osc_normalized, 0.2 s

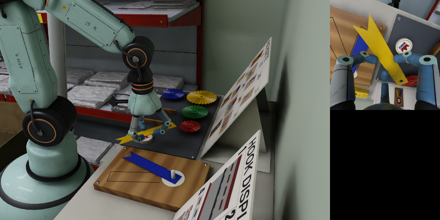R 245 -14 57, 0 1 -100, 56 83 1, 38, tips 0 -26 132, 25 15 133, -23 13 132. Camera 319 -653 498, -2 87 -49, 100 0 -5

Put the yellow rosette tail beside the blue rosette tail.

[-0.014, -0.294, -0.002, -0.007, -0.002, -0.230, 0.52, 0.000, 0.000, 0.000, 0.000, 0.000, 0.000, 0.000, 0.000, 0.000]
